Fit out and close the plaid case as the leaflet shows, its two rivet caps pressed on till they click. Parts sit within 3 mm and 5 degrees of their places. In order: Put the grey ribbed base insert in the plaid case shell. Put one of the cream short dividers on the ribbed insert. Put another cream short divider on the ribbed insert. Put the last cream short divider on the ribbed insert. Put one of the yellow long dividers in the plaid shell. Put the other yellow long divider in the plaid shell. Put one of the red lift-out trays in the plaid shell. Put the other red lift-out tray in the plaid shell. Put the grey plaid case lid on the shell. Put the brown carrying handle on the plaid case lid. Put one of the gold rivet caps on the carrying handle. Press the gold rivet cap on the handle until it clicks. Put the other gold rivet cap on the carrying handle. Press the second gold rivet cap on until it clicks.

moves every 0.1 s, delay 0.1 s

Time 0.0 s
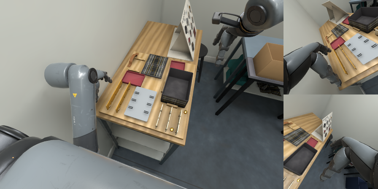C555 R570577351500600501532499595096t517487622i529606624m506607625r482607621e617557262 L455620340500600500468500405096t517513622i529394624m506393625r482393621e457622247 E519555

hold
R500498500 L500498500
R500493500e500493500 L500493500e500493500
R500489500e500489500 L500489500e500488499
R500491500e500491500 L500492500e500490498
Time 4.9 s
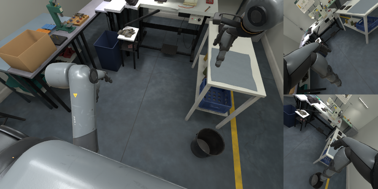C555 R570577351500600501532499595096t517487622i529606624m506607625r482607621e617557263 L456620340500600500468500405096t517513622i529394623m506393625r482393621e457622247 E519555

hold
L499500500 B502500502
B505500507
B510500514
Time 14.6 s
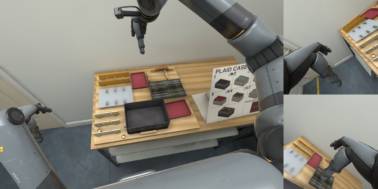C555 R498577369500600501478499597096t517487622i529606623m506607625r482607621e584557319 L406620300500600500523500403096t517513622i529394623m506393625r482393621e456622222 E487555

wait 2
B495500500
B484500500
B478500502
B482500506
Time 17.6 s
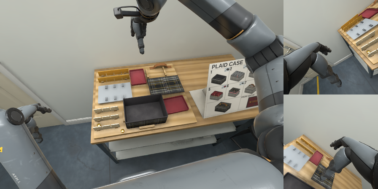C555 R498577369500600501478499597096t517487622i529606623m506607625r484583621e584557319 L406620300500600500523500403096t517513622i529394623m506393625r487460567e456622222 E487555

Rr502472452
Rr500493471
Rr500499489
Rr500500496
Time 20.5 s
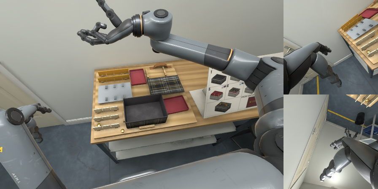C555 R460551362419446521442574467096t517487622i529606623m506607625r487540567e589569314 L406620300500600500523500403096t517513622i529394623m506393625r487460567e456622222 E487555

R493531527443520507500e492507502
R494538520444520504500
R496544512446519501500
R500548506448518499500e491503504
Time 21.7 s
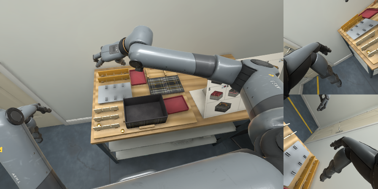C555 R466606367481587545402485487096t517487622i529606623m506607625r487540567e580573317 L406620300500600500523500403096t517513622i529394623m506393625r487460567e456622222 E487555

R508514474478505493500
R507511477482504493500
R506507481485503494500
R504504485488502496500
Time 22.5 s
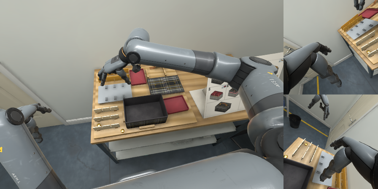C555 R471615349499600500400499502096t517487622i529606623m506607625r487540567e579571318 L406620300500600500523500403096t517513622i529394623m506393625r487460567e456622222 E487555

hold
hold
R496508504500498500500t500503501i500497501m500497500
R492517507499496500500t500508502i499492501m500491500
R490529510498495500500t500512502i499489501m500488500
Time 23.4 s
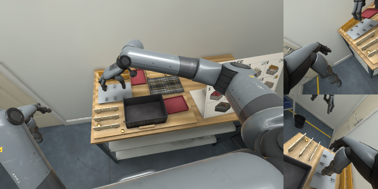C555 R466632354500600497400499492073t517501624i528590625m506591625r487540567e569578318 L406620300500600500523500403096t517513622i529394623m506393625r487460567e456622222 E487555

R493536507499495500500t500510500i499489500m500488500
R495528505t500509500i499488500m500488500
R497518503500498500500t500509500i499489500m500489500
R499509501t500509500i499494500m500495500
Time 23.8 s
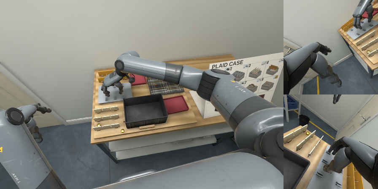C555 R462648358500600495401499485045t517513624i526575625m506576625r487540567e558583317 L406620300500600500523500403096t517513622i529394623m506393625r487460567e456622222 E487555

Rt500510500i500497500m500496500
Rt500507499i500494499m500494499r500500499
Rt500502500i500499500m500498500r500499500
R501501500t500501500r500499500
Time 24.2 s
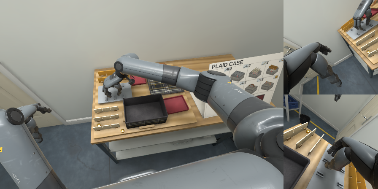C555 R462650358500600495401499484029t517523624i525569625m506569625r487540567e556584317 L406620300500600500523500403096t517513622i529394623m506393625r487460567e456622222 E487555

R501507500501500500500
R500514501m500501500
R500516501r500501500
R500514500
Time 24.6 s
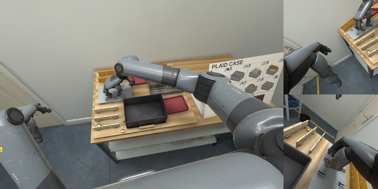C555 R462654358500600496401499484026t517525624i525568625m506568625r487540567e556585317 L406620300500600500523500403096t517513622i529394623m506393625r487460567e456622222 E487555

R500508500
hold
hold
Rt500504500i500496500m500497500
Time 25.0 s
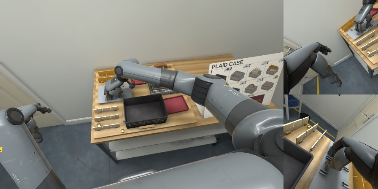C555 R462657359500600496401499484026t517525624i525568625m506568624r487541567e554587316 L406620300500600500523500403096t517513622i529394623m506393625r487460567e456622222 E487555

Rt500506500i499494500m500495500
Rt500506500i499494500m500495500
Rt500506500i499494500m500495500
Rt500506500i499494500m500495500
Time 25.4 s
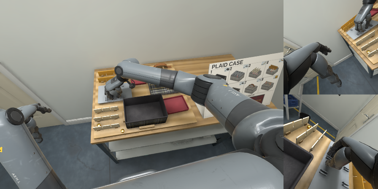C555 R462657359500600496401499484015t517530624i525562625m506563625r487541567e554587316 L406620300500600500523500403096t517513622i529394623m506393625r487460567e456622222 E487555

Rt500506500i499494500m500495500
Rt500506499i500499499m500495500
Rt500501499m500495500
R500501500t500507498i500494499m500498499
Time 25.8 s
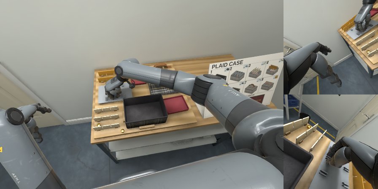C555 R462657359500600496401499484007t517535624i525558625m506558625r487541567e554587316 L406620300500600500523500403096t517513622i529394623m506393625r487460567e456622222 E487555

Rt501513496i499491498m500496497r500500497
Rt502519494i499490497m500494496
Rr500500497
Rr500500497
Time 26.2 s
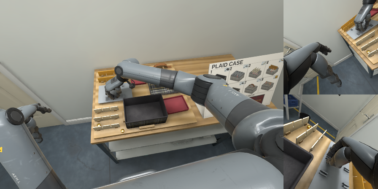C555 R462657359500600496401499484005t517535624i524557625m506557624r487541564e554587316 L406620300500600500523500403096t517513622i529394623m506393625r487460567e456622222 E487555

Rr500500497
Ri499490496r500500497
R500499500
R500493500r500501497
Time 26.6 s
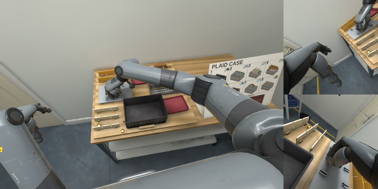C555 R462657358500600496401499484005t517535624i524557625m506557624r487541560e554587316 L406620300500600500523500403096t517513622i529394623m506393625r487460567e456622222 E487555

R500484500
R501476499
R503470498501500500500r500501498
R508464493502500500500
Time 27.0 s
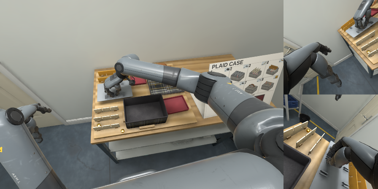C555 R463650358500600496401499484005t517535624i524556625m506557624r487542558e557585317 L406620300500600500523500403096t517513622i529394623m506393625r487460567e456622222 E487555

R514460488503500500500
R522462482503500501500
R529468477503500501500e544486494
R534477472503500500500e546488488
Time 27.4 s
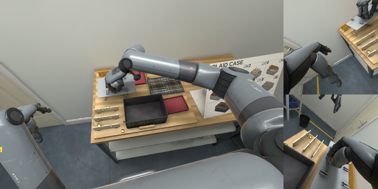C555 R470633352499600501401499484005t517535624i524556625m506557624r486542556e570580317 L406620300500600500523500403096t517513622i529394623m506393625r487460567e456622222 E487555

R537484470503500500500e545491483
R539491469503499501500e546491478
R539498468503499501500
R539504468503500500500
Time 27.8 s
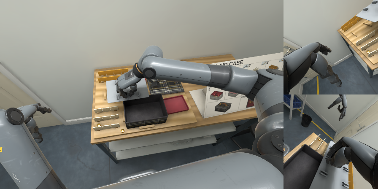C555 R487627339498600507401499484005t517535624i524556625m506557624r486542556e591575310 L406620300500600500523500403096t517513622i529394623m506393625r487460567e456622222 E487555

R538508468503500500500
R534513472503500500500
R528516477502500500500
R519516485501500500500
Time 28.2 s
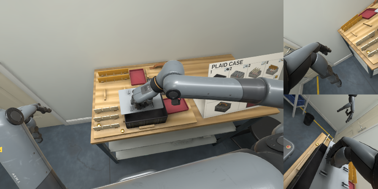C555 R502631326498599512401500484005t517535624i524556625m506557624r486542556e607570296 L406620300500600500523500403096t517513622i529394623m506393625r487460567e456622222 E487555

R510514492
R504509497
hold
hold
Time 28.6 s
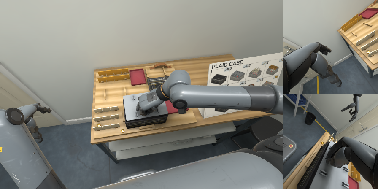C555 R507636323498599513401500484005t517535624i524556625m506557624r486542556e612569291 L406620300500600500523500403096t517513622i529394623m506393625r487460567e456622222 E487555

hold
R499501500
R498503501t504517494m500494498
R498504501500501500500
R499505501
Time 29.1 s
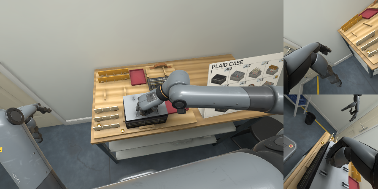C555 R506637323498599512401500484005t517535624i524556625m506558624r486542556e611570291 L406620300500600500523500403096t517513622i529394623m506393625r487460567e456622222 E487555

R499506500500501500500
R499505500
R500505500
R500505500
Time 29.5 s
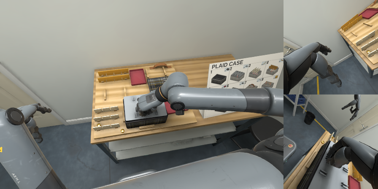C555 R506639324498599512401500485005t517536624i524557625m506557625r486542556e611572291 L406620300500600500523500403096t517513622i529394623m506393625r487460567e456622222 E487555

R500505499
R500505499
R500505498
R500505498
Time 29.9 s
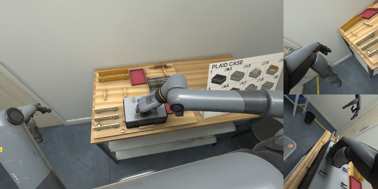C555 R506642323498599512401500485005t517536624i524557625m506557625r486542556e610573291 L406620300500600500523500403096t517513622i529394623m506393625r487460567e456622222 E487555

R501505499
R500505499
R500506499
R500506500499501500500
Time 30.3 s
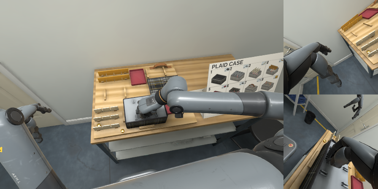C555 R506644323498599512401500485005t517536624i524557625m506558625r486542556e610574290 L406620300500600500523500403096t517513622i529394623m506393625r487460567e456622222 E487555

R500505500498501499500
R500505501497500499500
R500505501496500500500
R500505502495500500500
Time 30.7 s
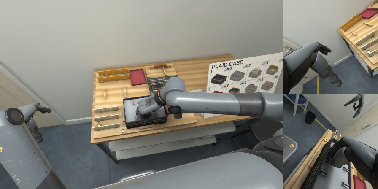C555 R506646323499599510401500486005t517536624i524557625m506558625r486542556e609576291 L406620300500600500523500403096t517513622i529394623m506393625r487460567e456622222 E487555

R500505502494500499500
R499505502494500499500
R499505502495500500500
R500505501496500500500
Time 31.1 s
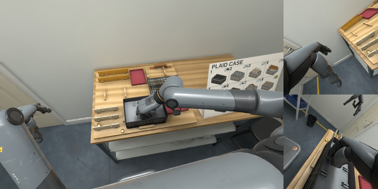C555 R506649323499600502401500486005t517536624i524557625m506558625r486542556e607576294 L406620300500600500523500403096t517513622i529394623m506393625r487460567e456622222 E487555

R500505501497500499500
R500505501498500499500
R500505501
R500505500
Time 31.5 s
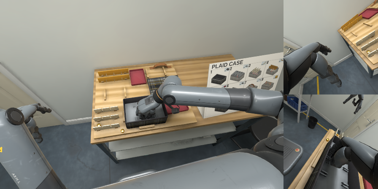C555 R506652324500600496401500486005t517536624i524557625m506558625r486542556e605578295 L406620300500600500523500403096t517513622i529394623m506393625r487460567e456622222 E487555

R500505499
R500505499
R500505500
R500506500
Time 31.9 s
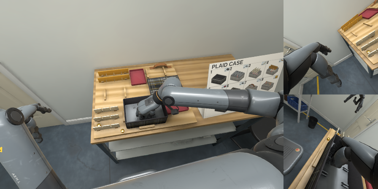C555 R506654324500600495401500486005t517536624i524557625m506558625r486542556e605579295 L406620300500600500523500403096t517513622i529394623m506393625r487460567e456622222 E487555

R500506500
R500505500
R500505500
R500505500t502516495i499489496m500494497
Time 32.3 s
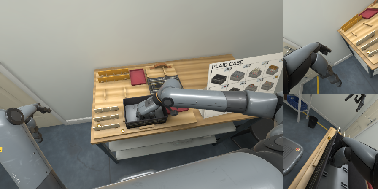C555 R506657324500600495401500486005t517536624i524557625m506558625r486542556e604580294 L406620300500600500523500403096t517513622i529394623m506393625r487460567e456622222 E487555

R500505499
R500505499
R500505500
R500504500
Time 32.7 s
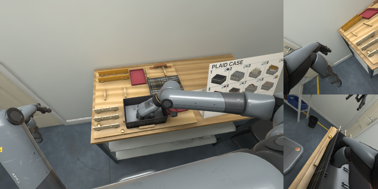C555 R506659324500600496401500486005t517535624i524556625m506557625r486542556e604581294 L406620300500600500523500403096t517513622i529394623m506393625r487460567e456622222 E487555

R500500500
hold
hold
hold
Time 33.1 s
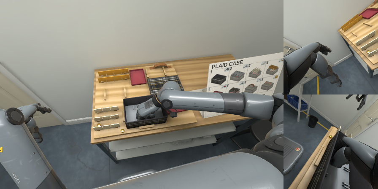C555 R505660324500600496401500486005t517535624i524556625m506557624r486542556e603582294 L406620300500600500523500403096t517513622i529394623m506393625r487460567e456622222 E487555

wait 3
R501500500t501508498i500495498m500497499
Rt500499500i500501500m500501500
hold
Rt500499500i500501500m500502500
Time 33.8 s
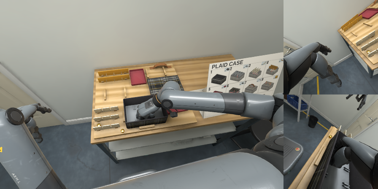C555 R506660324500600496401500486007t517534624i524558625m506558625r486542556e604581294 L406620300500600500523500403096t517513622i529394623m506393625r487460567e456622222 E487555

Rt500498500i500502500m500502500
Rt500497500i500503500m500503500
Rt500493500i501507500m500506500r500499504
Rt500493499r500499505
Rm500503500r500499505
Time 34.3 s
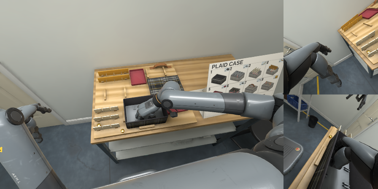C555 R506660324501600496401500486015t517531624i525562625m506562625r487542557e604581294 L406620300500600500523500403096t517513622i529394623m506393625r487460567e456622222 E487555

Rt500499499i500501500r500499506
Rt500502500r500499505
hold
Rr500500502
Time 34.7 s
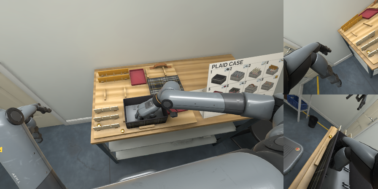C555 R506660324500600496401500486021t517527623i525565625m506565625r487540565e604581294 L406620300500600500523500403096t517513622i529394623m506393625r487460567e456622222 E487555

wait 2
L501499502
L505495509502501500500e495501502
L511489521504503500500e487502505
L520482533506504499500e479502509
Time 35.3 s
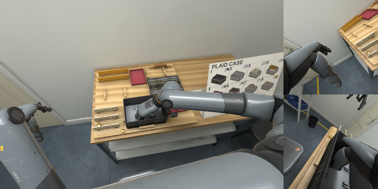C555 R506660324500600496401500486020t517528623i525565625m506565624r487540567e604581294 L407619302500600501522501403096t517513622i529394623m506393625r487460567e455622223 E487555

L529475542508505498500e472502513
L540472547510507498500e466500517
L551471547509509498500e460498520
L559474543507509497500e455493523
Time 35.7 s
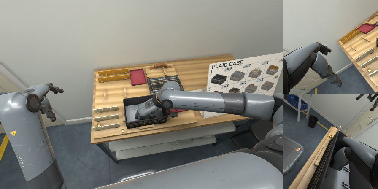C555 R506660324500600496401500486020t517528623i525565625m506565624r487540567e604581294 L419609320502599512514512402096t517513622i529394623m506393625r487460567e443623228 E487555

L564482536505509497500e451488525
L564493527503508498500e450483526
L559505518499507498500e450477526
L548516510496504499500e451471524
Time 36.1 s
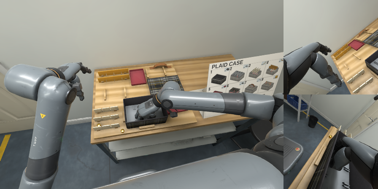C555 R506660324500600496401500486020t517528623i525565625m506565624r487540567e604581294 L446601336506598518502518402096t517513622i529394623m506393625r487460567e422618240 E487555

L534526504495500500500e454467521
L519534501493497501500e458465518
L503536499493494502500e463464514
L491535497493492502500e468465510
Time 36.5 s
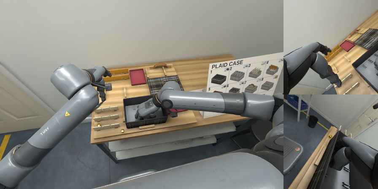C555 R506660324500600496401500486020t517528623i525565625m506565624r487540567e604581294 L462612339505599510501510401096t517513622i529394623m506393625r487460567e402604250 E487555

L484531497494491502500e474468507
L481524498496491502500e480473504
L483518498497493502500e486480502
L488511499498496501500e491487501
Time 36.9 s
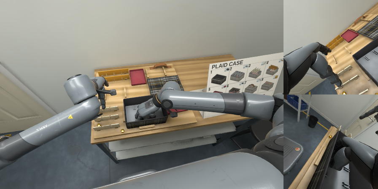C555 R506660324500600496401500486020t517528623i525565625m506565624r487540567e604581294 L456626338501600502514502401096t517513622i529394623m506393625r487460567e390590254 E487555

R500500500 L494504500499498500500e496494501
hold
hold
hold
hold
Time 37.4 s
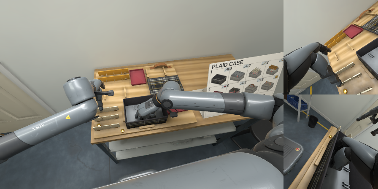C555 R506660324500600496401500486020t517528623i525565625m506565624r487540567e604581294 L453629338500600500518500402096t517513622i529394623m506393625r487460567e388587254 E487555

R500488500 L500511499t500497501i500503501m500503500
R500476500 L500523499t500492502i499508501m500509500
R500470500 L500531499500500501500t500488502i499511501m500512500
R500469500 L500535499t500490501i499512500m500512500
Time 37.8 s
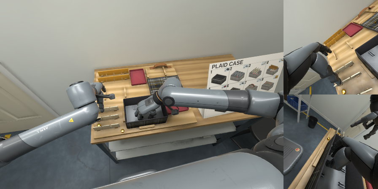C555 R506653324500600496401500486020t517528623i525565625m506565625r487540567e605579294 L453635337500600500518500402091t517507623i528401625m506399625r487460567e389588253 E487555

R501468502 L500529499t500489500i499511500m500512500
R505467505499502500500 L500520499t500491500i499511500m500512500
R515469513500508500500 L500510500t500490500i499512500m500512500e500500500
R525471522501513500500 Lt500490500i499511500m500512500
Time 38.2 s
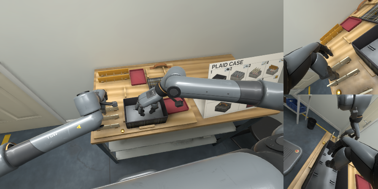C555 R508638326500600496401500489020t517528623i525565625m506565625r487540567e608572295 L453646337499600500518500402062t517494624i527415625m506415625r487460567e391593251 E487555

R531473528501516501500 Lt500491500i499512500m500512500
R534476531501516501500 Lt500491500i499512500m500512500
R535478532501516500500 Lt500491500i499511500m500511500
R535480533501516499500 Lt500490500i499506500m500505500
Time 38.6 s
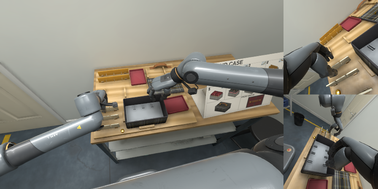C555 R521627338498600498401499513020t517528623i525565625m506565625r487540567e615559289 L453647337499600500518500402036t517483624i526431625m506430625r487460567e391592252 E487555

R536482534501515499500 Lt500489500i500504500m500504500
R537483534501515499500 Lt500492498i500506499m500506499r500500499
R537485534501516500500 Lt500498500i500501500m500502500r500500501
R537488534501516500500 Lt500499500i500499500r500500501
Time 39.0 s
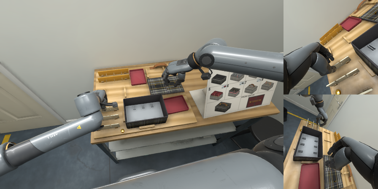C555 R538619353499600499407499536020t517528623i525565625m506565625r487540567e619548284 L453647337499600500518500402017t517471623i525438625m506438624r487460566e391592252 E487555

R535492531501515499500
R530496527501514499500
R521502520501511499500 Lt500499500
R513507512501506499500
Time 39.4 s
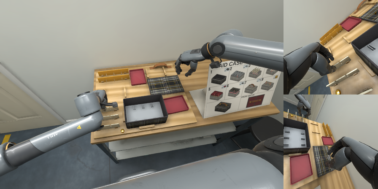C555 R552616366499600501417499556020t517528623i525565625m506565625r487540567e620544282 L453647337499600500518500402019t517471624i525436625m506436625r487460567e391592252 E487555

R506506505e499499502
hold
hold
hold
